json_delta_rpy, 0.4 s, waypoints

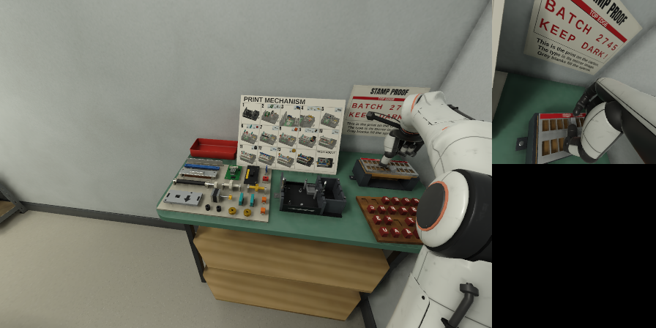R 766 -162 79, 1 1 -100, 91 -42 1, 11, tips 24 44 155, 25 89 157, 9 63 90, -14 61 80, -31 59 73. Base. Camera 25 180 535, 77 22 -60, 28 -96 0

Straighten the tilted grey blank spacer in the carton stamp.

{"arm": {"position": {"x": -2.1, "y": -2.6, "z": 8.0}, "rotation": {"roll": 0.6, "pitch": -0.3, "yaw": 2.5}, "grip": 0.07, "thumb": {"thumb_x": 0.0, "thumb_y": 0.4, "thumb_z": 0.0}, "index": {"index_x": 0.0, "index_y": 0.3, "index_z": 0.0}, "middle": {"middle_x": -1.0, "middle_y": -1.4, "middle_z": 13.5}, "ring": {"ring_x": 0.1, "ring_y": -3.7, "ring_z": 11.2}, "little": {"little_x": 1.2, "little_y": -2.1, "little_z": 7.6}}, "base": {"forward": 0.1, "left": -0.2, "turn_left": 0.1}}
